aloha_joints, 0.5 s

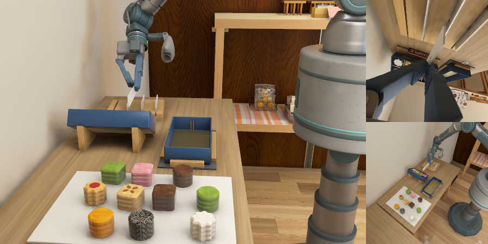R joints -11 61 75 -133 -62 49, 620 283 109, -25 61 -75, -92 -38 0, 1. Torso joints 307. Base. Camera 39 1263 416, 37 -86 -35, -92 -39 0
[-0.200, 1.068, 1.314, -2.328, -1.090, 0.863, 0.01, 0.307, 0.000, 0.000, 0.000]

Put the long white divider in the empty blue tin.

[-0.340, 0.884, 1.739, -2.107, -0.873, 0.711, 0.00, 0.307, 0.000, 0.000, 0.000]
